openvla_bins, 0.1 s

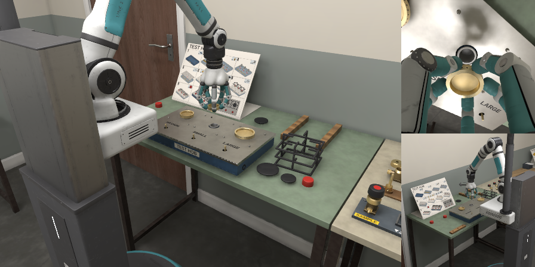R 54 -110 1239, 3 88 47, 54 38 -75, 42, tips 0 -25 146, 20 -6 145, 15 22 145, -21 28 146, -32 -11 146. Base. Camera 632, -3 -88 -47

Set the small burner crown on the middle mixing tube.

128 132 129 128 128 128 43 128 128 128 128 128 128 128 128 128 128 128 128 128 128 128 128 128 128
